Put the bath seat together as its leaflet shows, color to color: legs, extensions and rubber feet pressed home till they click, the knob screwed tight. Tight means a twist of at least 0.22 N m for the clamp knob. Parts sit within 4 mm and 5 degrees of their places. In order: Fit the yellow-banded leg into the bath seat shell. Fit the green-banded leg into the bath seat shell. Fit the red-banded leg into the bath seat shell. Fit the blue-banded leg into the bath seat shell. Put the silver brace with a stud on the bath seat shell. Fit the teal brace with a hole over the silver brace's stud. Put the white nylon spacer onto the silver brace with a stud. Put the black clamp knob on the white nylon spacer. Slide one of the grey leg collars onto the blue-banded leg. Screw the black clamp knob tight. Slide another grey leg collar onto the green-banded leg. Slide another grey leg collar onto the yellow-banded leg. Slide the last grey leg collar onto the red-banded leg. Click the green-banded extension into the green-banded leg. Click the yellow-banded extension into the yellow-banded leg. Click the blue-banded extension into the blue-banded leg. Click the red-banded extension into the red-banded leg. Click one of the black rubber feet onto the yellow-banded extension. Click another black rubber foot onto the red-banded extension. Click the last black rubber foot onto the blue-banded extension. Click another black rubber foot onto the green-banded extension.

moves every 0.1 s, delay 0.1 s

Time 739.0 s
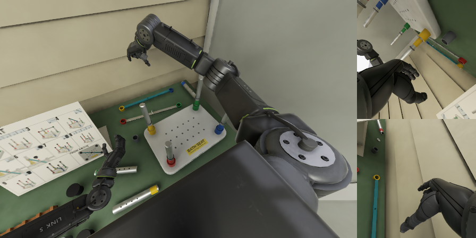C556 R458581392501594534404491527060t513490603i513589604m505536563r492533556l482532550e542562338 L435618303440496580420498440042t513488604i518433605m504433605r490433602l477432592e391586211

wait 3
R501510499498504500500t500507501i500492501
R501522498496508500500t500510499i500486494
R501539497493514501500t500513493i500484488
R501551495491518501500t500512488i500488488
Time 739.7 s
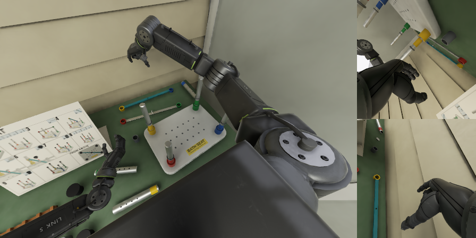C556 R458584392502595532406491532046t513498604i513576602m505536563r492533556l482532550e542565338 L434618303440496580420498440042t513488604i518433605m504433605r490433602l477432592e391586211

R501559493489521501500t500510488i500490493
R502563491489523502500t501511492i501491497
R502564489490524502500t500509496i500498499
R503565487491524503500t500503499i500497500
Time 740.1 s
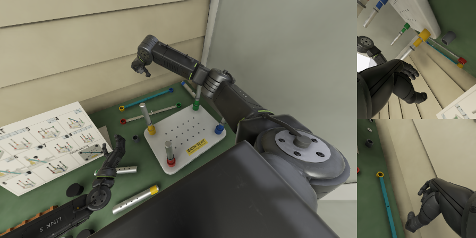C556 R458602390506598520415495553025t513512591i514563591m505536563r492533556l482532550e541573335 L435618303440496580420498440042t513488604i518433605m504433605r490433602l477432592e391586211

R504565485492524503500t500501500i500499500
R505566482493525503500t500504499i501493498m500500499r500501499l500501499e497531486
R506567480493525504500t501500500i500499500m501500500r500501500e498531485
R506567477494525504500t500503499i500496499m501500500
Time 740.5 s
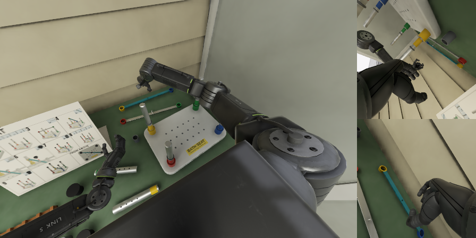C556 R459623385507599509432498573019t513516590i514560591m505536562r492534555l482533550e540583331 L435618303440496580420498440042t513488604i518433605m504433605r490433602l477432592e391586211

R507566475495524505500t500500501i499502501m500500501l500500501
R507563473496524506500t500501500
R507553475497520506500
R505541479498516505500i500501500
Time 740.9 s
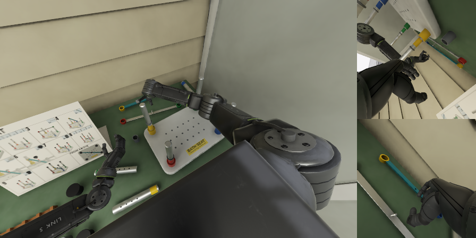C556 R461643378503600502453500588019t514517590i514561591m505536563r492534556l482533550e540594325 L435618303440496580420498440042t513488604i518433605m504433605r490433602l477432592e391586211

R503525486
R502513493499505501500
hold
hold
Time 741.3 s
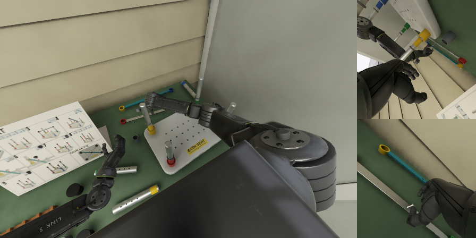C556 R462651374500600500463500593019t514517590i514561591m505536563r492534556l482533550e540597322 L434618303440496580420498440042t513488604i518433605m504433605r490433602l477432592e391586211

R501500499
hold
R501501499
R501508499
R502517499
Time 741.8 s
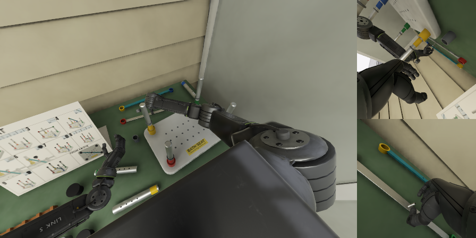C556 R462652373500600500463500593019t514517590i514562591m505536563r492534556l482533550e540597322 L434618303440496580420498440042t513488604i518433605m504433605r490433602l477432592e391586211

R502524500501501501500
R502527500
R502524500
R501519499500500500500
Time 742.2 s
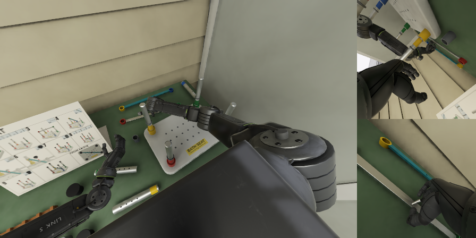C556 R462661374500600500464500593019t514517590i514562591m505536563r492534556l482533550e538600320 L434618303440496580420498439042t513488604i518433605m504433605r490433602l477432592e391586211

R501511499
hold
hold
hold
Rt500502500i500498501
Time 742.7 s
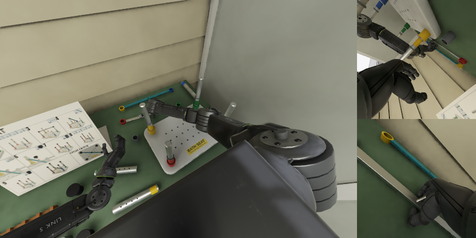C556 R462663374500600500464500593019t514517590i514561591m505536563r492534556l482533550e537600319 L434618303440496580420498440042t513488604i518433605m504433605r490433602l477432592e391586211

R501501499t500505500i500496501
hold
Ri501496501
Ri501496501
Ri501496501
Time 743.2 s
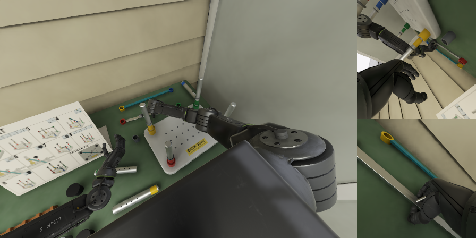C556 R462663374500600500464500593012t514522590i514558591m505536563r492534556l482533550e537600319 L434618303440496580420498440042t513488604i518433605m504433605r490433602l477432592e391586211

Rt501502501i500496501
Rt501503501i500496501
Rt501503500i500496500
Rt501503500i499500500
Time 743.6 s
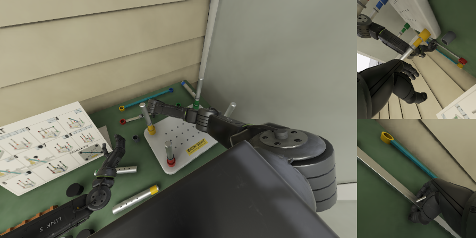C556 R462662374500600500464500593008t514524591i515553591m505536563r492534556l482533550e537600320 L434618303440496580420498440042t513488604i518433605m504433605r490433602l477432592e391586211

Rt500499500i500499500
Rt500501499i500497499m500500499r500500499l501500499
Rt500504498i501494498m500500497r500500497l501500498
Rt501506497i501493497
Rt501506498m500500497l501500498
R501497499t501507498i501493498m500500497r500500498l500500498
R501493499r500500498
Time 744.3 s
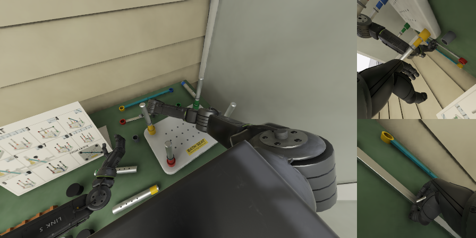C556 R462663374500600500464500593006t514525590i515552591m505537559r492534553l483533548e537600319 L434618303440496580420498440042t513488604i518433605m504433605r490433602l477432592e391586211

R501488500m500500497r500500498l500500498
R501482500r500500498e505493507
R501473500
R501466499i502493496m500500498r500500498l500501498
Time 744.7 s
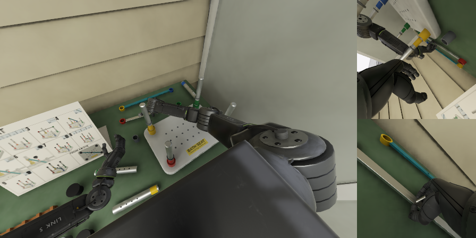C556 R462658373500600500464500593006t514525590i515552592m505537556r492534550l482533546e539599321 L434618303440496580420498440042t513488604i518433605m504433605r490433602l477432592e391586211

R501463499
R500465500
R500475500m500501498r500501498l500501498
R501485499
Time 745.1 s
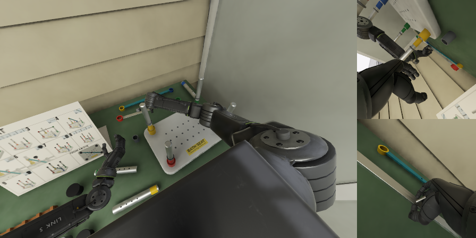C556 R462648373500600500464500593006t515525590i516552591m505537554r492535548l482535543e541596323 L434618303440496580420498440042t513488604i518433605m504433605r490433602l477432592e391586211

R501493499
hold
Rr499501499
hold
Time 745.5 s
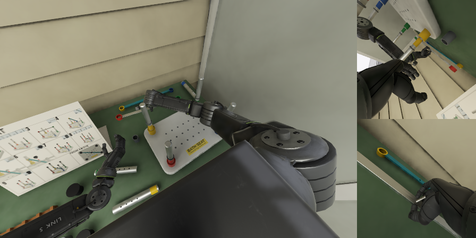C556 R462647373500600500464500593007t515525590i516552591m505538553r492535547l482535543e542596324 L434618303440496580420498440042t513488604i518433605m504433605r490433602l477432592e391586211

hold
R500496500e499495501 L501496499e500497501
R500490500e499490501 L501491499e500491501
R501483500e499483500 L501484499e500484501
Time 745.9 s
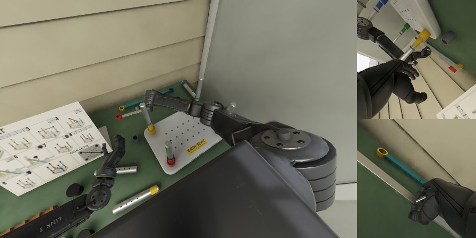C556 R462647373500600500464500593007t515525590i516552591m505538553r491536547l482535543e541596324 L435618303440496580420498440042t513488604i518433605m504433605r490433602l477432592e391585211

R501475499e499477500 L501476500e500477500
R501469499e500472500 L501469500e500472500
R501464499e500469501 L501465499e499469499
R501465499e500469501 L500466499e499469500
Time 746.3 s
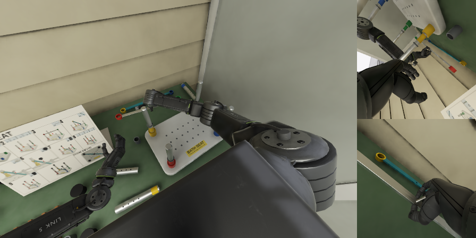C556 R462646373500600500464500593007t515525590i516552591m505538553r491536547l482535543e542597324 L435617303440496580420498440042t513488604i518433605m504433605r490433602l477432592e391587211

R501467499e500470501 L500468499e499470500
R501470499e499471500 L501471500e500472501
R501471500e499471500 L501471499e500471501
R501470500e499471500 L501470499e500471501
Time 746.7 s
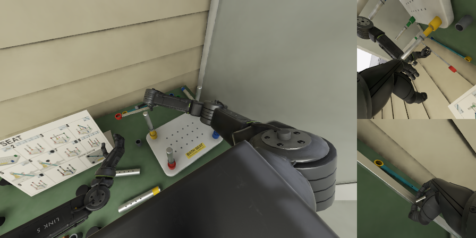C556 R462645373500600500464500593007t515525590i516552591m505538553r491536547l482535543e542595324 L435616303440496580420498440042t513488604i518433605m504433605r490433602l477432592e391585210

R501471499e499471500 L501471499e500471501
R500470499e499471500 L501471499e500471501
R500470499e499471500 L501471500e500472501
R500470499e499471500 L501471500e500472500
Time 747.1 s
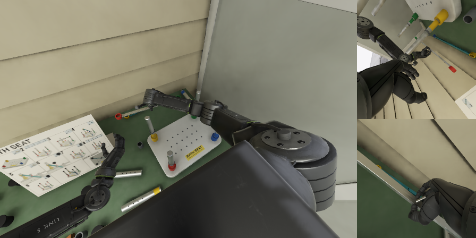C556 R462645373500600500464500593007t515525590i516552591m505538553r491536547l482535543e542595324 L435616303440496580420498439042t513488604i518433605m504433605r490433602l477432592e390585210

R501471499e499471500 L501471500e500472500
R501470499e499471500 L501471499e500471500
R501471499e499471500 L501471499e500471501
R501470499e499471500 L501471499e500471501
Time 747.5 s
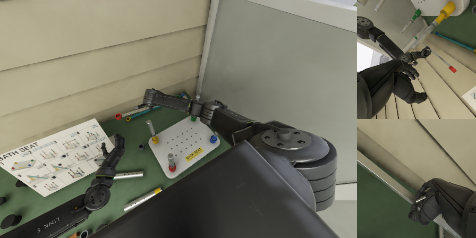C556 R462645373500600500464500593007t515525590i516552591m505538553r491536547l482535543e542595324 L435616303440496580420498440042t513488604i518433605m504433605r490433602l477432592e391585210

R501471499e499471500 L501471499e500471501
R501473500e498472499 L501474499e501472501
R501479500e498475498 L501480499e501476501
L501487499
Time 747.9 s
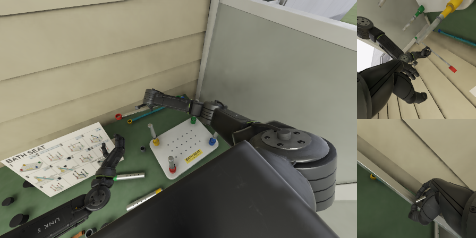C556 R462646373500600500464500593007t515525590i516552591m505538553r491536547l482535543e542596324 L435618303440496580420498440042t513488604i518433605m504433605r490433602l477432592e391586211

R501493499
hold
hold
hold
R505486497499499501500
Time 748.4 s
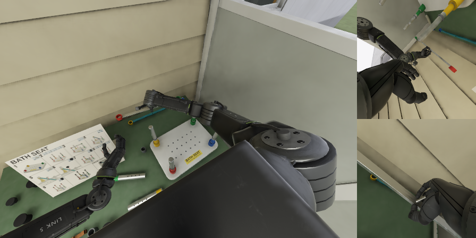C556 R462647373500600500464500593007t515525590i516552591m505538553r491536547l482535543e542596324 L435618303440496580420498440042t513488604i518433605m504433605r490433602l477432592e391586211

R511475495498498501500
R523463490496495502500
R536458485494492502500
R549462479492489503500
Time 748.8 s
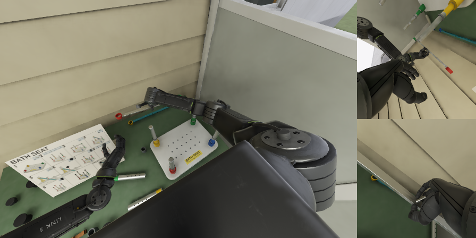C556 R466640372499600498461502592007t515525590i516552591m505538553r491536547l482535543e550594325 L435618303440496580420498440042t513488604i518433605m504433605r490433602l477432592e391586211

R558469475492487504500
R564478472494485504500t502507497i500493496e576482495
R566483470496483503500
R566488467498481502500
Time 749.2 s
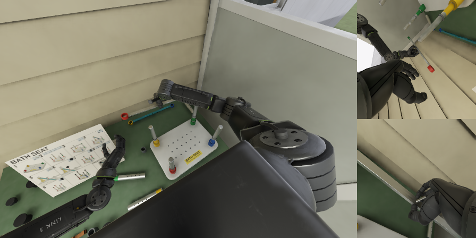C556 R482631365495599491449505586007t515525590i515552591m505538553r491536547l482535543e572590325 L435618303440496580420498440042t513488604i518433605m504433605r490433602l477432592e391586211

R564491464500479502500 L500500499
R558493463502478501500
R550494462503478501500
R541496464504479500500
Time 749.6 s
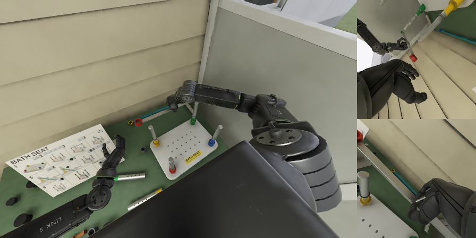C556 R501628354495600491432503573007t516525591i515551591m505538553r491536547l482535543e594580318 L434618303440496580420498440042t513488604i518433605m504433605r490433602l477432592e390586211

R532499466504481500500
R525502469504482499500
R519504471503484499500
R515506474503486499500
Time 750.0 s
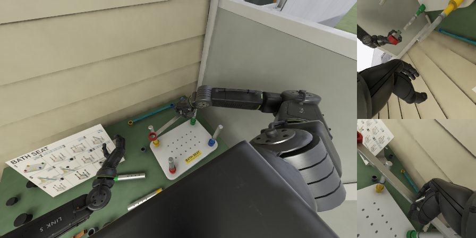C556 R511628345497600495418500558007t516525591i515551591m505538553r491536547l482535543e604571313 L434618303440496580420498440042t513488604i518433605m504433605r490433602l477432592e390586211

R512507477503488499500
R509508481502490499500
R506509483501491499500
R505509487501493499500
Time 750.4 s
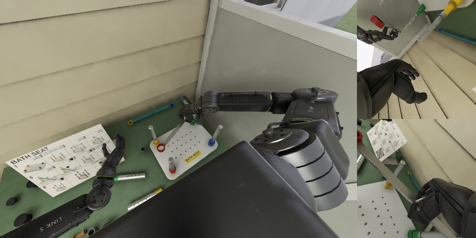C556 R515631338498600498412499547007t516525591i515551591m505538553r491536547l482535543e607568311 L434618303440496580420498440042t513488604i518433605m504433605r490433602l477432592e390586211

R503508490501495500500t499507497
hold
R501502496500498500500
hold
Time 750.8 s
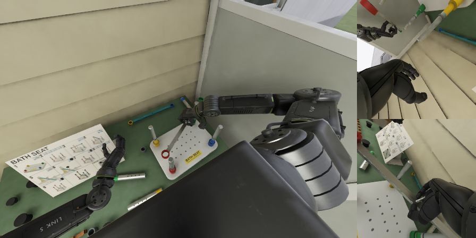C556 R516634336499600499409499542007t515525590i515551591m505538553r491536547l482535543e607568311 L434618303440496580420498440042t513488604i518433605m504433605r490433602l477432592e390586211

hold
hold
hold
hold
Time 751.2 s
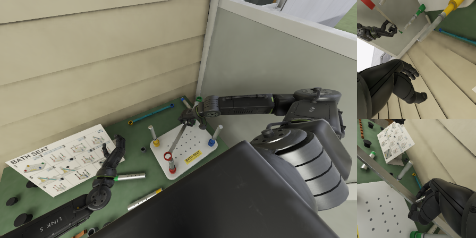C556 R516634335499600499409500541007t515525590i515551591m505538553r491536547l482535543e607568311 L434618303440496580420498440042t513488604i518433605m504433605r490433602l477432592e390586211

hold
R499499499
hold
hold
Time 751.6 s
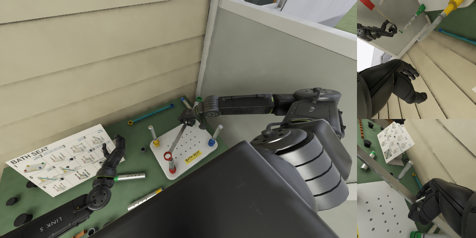C556 R516634335499600499409500541007t515525590i515551591m505538553r491536547l482535543e607568311 L434618303440496580420498440042t513488604i518433605m504433605r490433602l477432592e390586211

hold
R500500498500498500500
R500501498500496500500
R500503498500495500500
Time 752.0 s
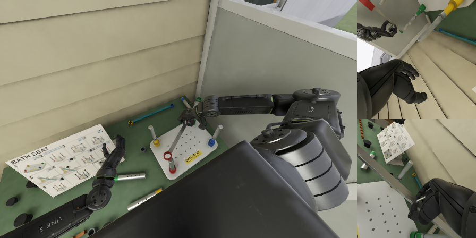C556 R516634335499600498409500541007t515525590i515551591m505538553r491536547l482535543e607568311 L434618303440496580420498440042t513488604i518433605m504433605r490433602l477432592e390586211

R500503498500495499500
hold
hold
R500499499500499500500
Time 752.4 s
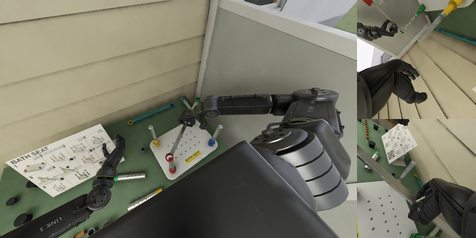C556 R515635335500600498407500536007t515525590i515551591m505538553r491536547l482535543e607569311 L434618303440496580420498440042t513488604i518433605m504433605r490433602l477432592e390586211

hold
hold
hold
hold
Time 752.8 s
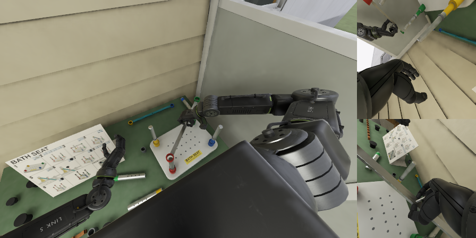C556 R515635335500600498407500536007t515525590i515551591m505538553r491536547l482535543e607569311 L434618303440496580420498440042t513488604i518433605m504433605r490433602l477432592e390586211

R501503499
R501507498
R501511498
R501513498501499499500
R500513499
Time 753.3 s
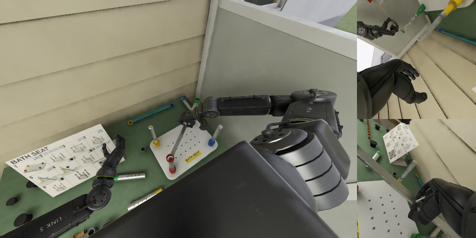C556 R516638335500600498407500536007t515525590i515551591m505538553r491536547l482535543e606570311 L434618303440496580420498440042t513488604i518433605m504433605r490433602l477432592e390586211

R500513499
R500510499500500500500
hold
hold
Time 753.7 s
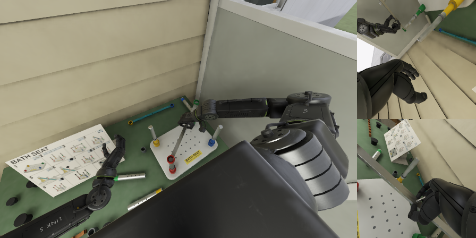C556 R516642335500600499406501535007t515525590i515551591m505538553r491536547l482535543e606572311 L434618303440496580420498440042t513488604i518433605m504433605r490433602l477432592e390586211

Rt499507497
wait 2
R500503499
R500509499500500501500
R500518499
